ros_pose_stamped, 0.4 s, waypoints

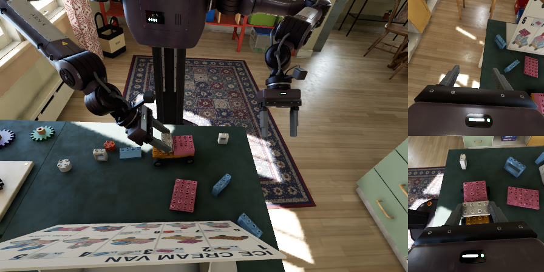R 500 20 72, -7 68 -73, 99 11 0, 62. L 534 342 149, 70 6 -71, 9 -100 0, 77. Base. Camera 942 61 553, -69 12 -72, 6 99 10
right_pose: {position: {x: 0.5000, y: 0.0203, z: 0.0723}, orientation: {x: -0.621, y: -0.693, z: -0.245, w: 0.274}}
right_gripper: {position: 0.0623}
left_pose: {position: {x: 0.5344, y: 0.3419, z: 0.1494}, orientation: {x: -0.923, y: -0.040, z: -0.381, w: 0.016}}
left_gripper: {position: 0.0770}
base: {forward: 0.0000, left: 0.0000, turn_left: 0.000}

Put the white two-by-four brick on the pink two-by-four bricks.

right_pose: {position: {x: 0.4998, y: 0.0202, z: 0.0672}, orientation: {x: -0.618, y: -0.695, z: -0.244, w: 0.275}}
right_gripper: {position: 0.0523}
left_pose: {position: {x: 0.5345, y: 0.3419, z: 0.1493}, orientation: {x: -0.923, y: -0.039, z: -0.381, w: 0.016}}
base: {forward: 0.0000, left: -0.0002, turn_left: 0.000}
